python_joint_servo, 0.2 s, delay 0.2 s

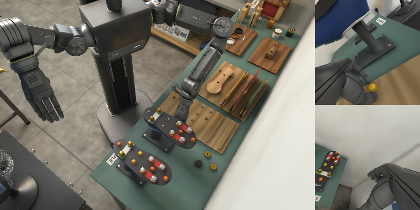R joints 6 122 24 100 -64 75 -158, 434 -368 476, 0 0 -100, 100 0 0, 81, tips 13 -10 103, 18 89 104, 3 90 105, -11 90 102, -24 88 86. L joints 89 42 -119 110 59 -28 29, 470 78 25, 0 0 -100, -56 83 0, 15, tips 13 -20 104, 13 -58 105, 6 -37 62, -8 -34 56, -18 -33 50. Torso joints 663. Base. Camera 891 -315 1015, -47 30 -83, 52 85 2
right.servo_j([0.104, 2.132, 0.422, 1.753, -1.125, 1.315, -2.752])
right.gripper.move(0.081)
right.move_thumb(0.013, -0.010, 0.103)
right.move_index(0.018, 0.089, 0.104)
right.move_middle(0.003, 0.090, 0.105)
right.move_ring(-0.011, 0.090, 0.102)
right.move_little(-0.024, 0.088, 0.086)
left.servo_j([1.550, 0.732, -2.083, 1.913, 1.023, -0.481, 0.513])
left.gripper.move(0.015)
left.move_thumb(0.013, -0.020, 0.104)
left.move_index(0.013, -0.058, 0.105)
left.move_middle(0.006, -0.037, 0.062)
left.move_ring(-0.008, -0.034, 0.056)
left.move_little(-0.018, -0.033, 0.050)
torso.move(0.663)
base.move(0.000, 0.000, 0.000)

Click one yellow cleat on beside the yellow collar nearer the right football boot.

right.servo_j([0.105, 2.129, 0.420, 1.757, -1.128, 1.313, -2.750])
left.servo_j([1.546, 0.724, -2.098, 1.903, 1.000, -0.466, 0.532])
left.gripper.move(0.012)
left.move_thumb(0.013, -0.023, 0.104)
left.move_index(0.013, -0.055, 0.105)
left.move_little(-0.017, -0.033, 0.050)
torso.move(0.665)
base.move(0.000, 0.000, 0.001)
